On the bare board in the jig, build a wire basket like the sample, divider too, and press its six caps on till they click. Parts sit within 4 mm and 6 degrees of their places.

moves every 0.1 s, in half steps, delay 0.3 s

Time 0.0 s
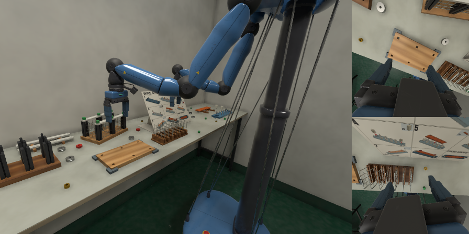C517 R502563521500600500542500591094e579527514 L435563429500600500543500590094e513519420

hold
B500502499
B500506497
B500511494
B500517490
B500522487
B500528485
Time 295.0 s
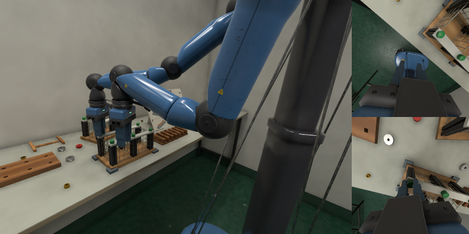C517 R418579418500600500518500598017e495501429 L457569381500600500519500598032e524528342

R502504501
R502500501
R502496499
R502494499
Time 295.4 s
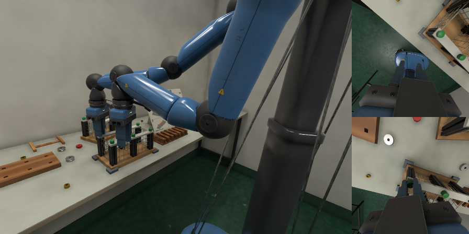C517 R418579418500600500518500598017e495501429 L458569381500600500519500598032e524528342

R500492500
hold
hold
hold
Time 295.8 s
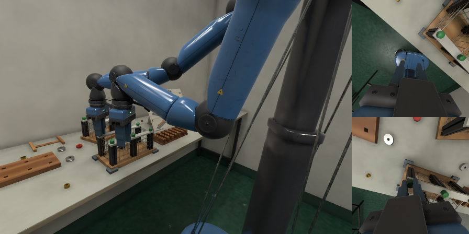C517 R418579418500600500518500598017e496502429 L457569381500600500519500598032e524528342

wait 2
R500500500
R502504499
R502506499
R500506500500500500515
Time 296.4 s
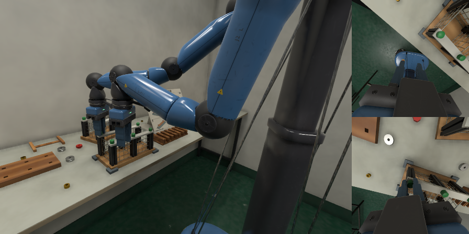C517 R418578418500600500518500598017e496502429 L457569381500600500519500598032e524528342

R500504500
hold
hold
hold
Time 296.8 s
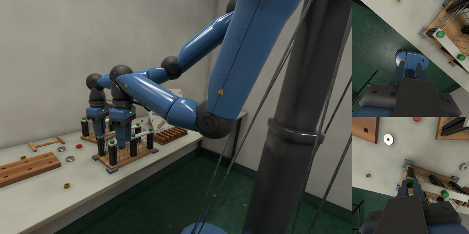C517 R418579418500600500518500598017e495501429 L457569381500600500519500598032e524528342

hold
hold
hold
R502490499
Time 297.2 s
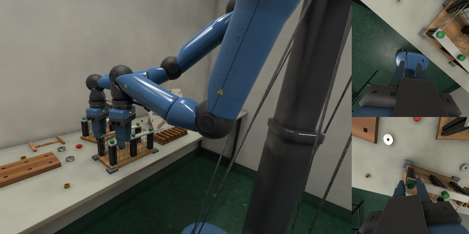C517 R418580418500600500518500598032e495501429 L457569381500600500519500598032e524528342

R501480502
R500468506
R502460514500500500540
R506464531500500500540
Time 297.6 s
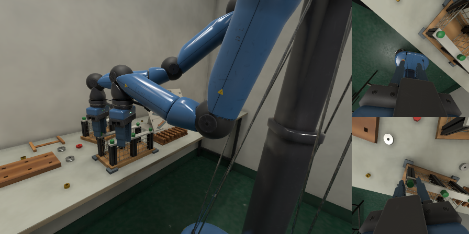C517 R419578418500600500518500598032e496502429 L457569381500600500519500598032e524528342

R508472552500500500540
R510480576500500500540
R513488594500500500538
R515492604
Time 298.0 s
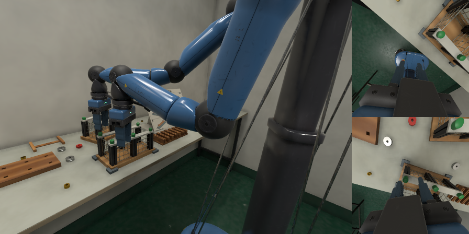C517 R419571423500600500518500598049e498505431 L457569381500600500519500598032e524528342

R514494608
R514494608
R514494608
R515496602
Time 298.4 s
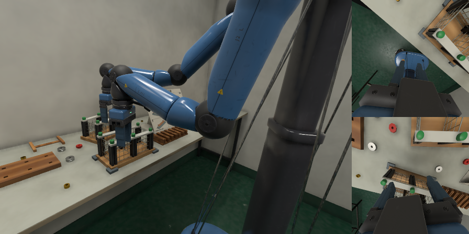C517 R422568444499600500518500598093e502508439 L457569381500600500519500598032e524528342

R513496594
R510496578
R508494560
R506496538
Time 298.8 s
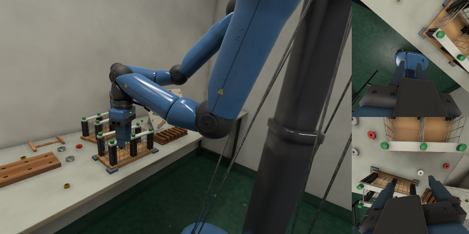C517 R425567467499600499517501598094e503508449 L457569381500600500519500598032e524528342

R504498522
R501500510
hold
hold
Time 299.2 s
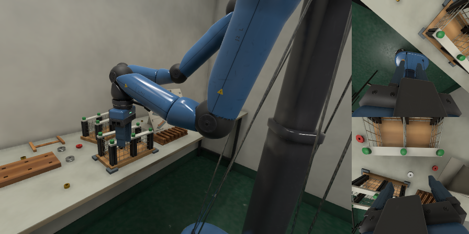C517 R426566479500600500518501598094e503507455 L457569381500600500519500598032e524528342

R502498499
hold
hold
R500500500
hold
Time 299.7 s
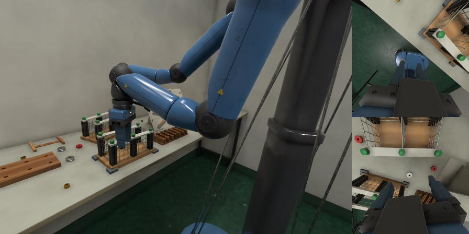C517 R426566480500600500518500598094e503507456 L457569381500600500519500598032e524528342

hold
hold
hold
hold
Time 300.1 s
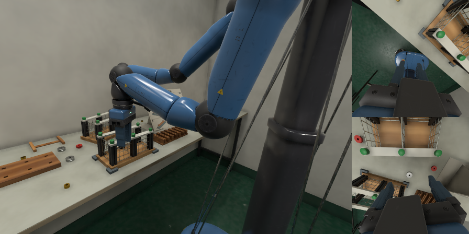C517 R427566480500600500518500598094e503507456 L457569381500600500519500598032e524528342

hold
hold
hold
hold
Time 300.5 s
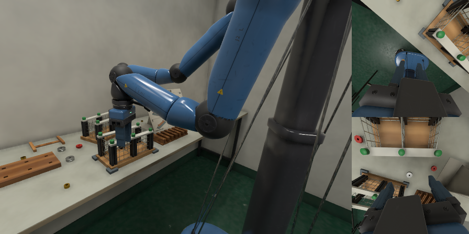C517 R426566480500600500518500598094e503507456 L457569381500600500519500598032e524528342

done
